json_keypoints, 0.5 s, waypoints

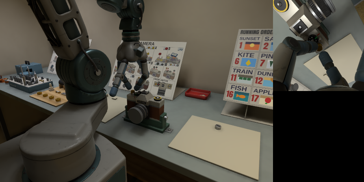R 392 61 143, 0 0 -100, -14 99 0, 10, tips 0 -15 157, 124 0 138, 0 14 157, -124 0 138. Base. Camera -90 -313 350, 75 56 -35, 59 -81 -3
{"arm": {"points": [391.9, 60.8, 263.5, 394.5, 45.8, 143.5, 390.3, 75.5, 143.5], "thumb": [0.0, -14.7, 157.3], "index": [123.8, 0.0, 138.4], "middle": [0.0, 14.3, 157.2], "ring": [-124.1, 0.0, 138.1]}, "base": [0.0, 0.0, 0.000]}

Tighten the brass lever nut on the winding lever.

{"arm": {"points": [392.1, 60.9, 260.7, 401.8, 55.6, 140.7, 382.9, 66.5, 140.7], "thumb": [0.0, -9.7, 157.3], "index": [124.0, 0.0, 138.3], "middle": [0.0, 10.3, 157.2], "ring": [-124.5, 0.0, 137.9]}, "base": [-0.1, 0.0, 0.000]}
